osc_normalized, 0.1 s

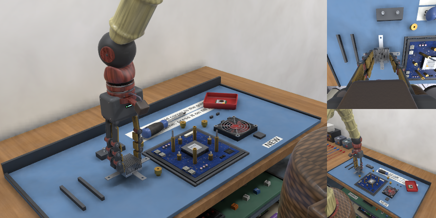R 476 326 67, 0 0 -100, 22 -98 0, 49. Camera -304 622 596, 80 -41 -43, -48 -88 -4

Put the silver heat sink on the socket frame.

[0.001, -0.009, 0.099, 0.000, 0.000, 0.000, 0.40]
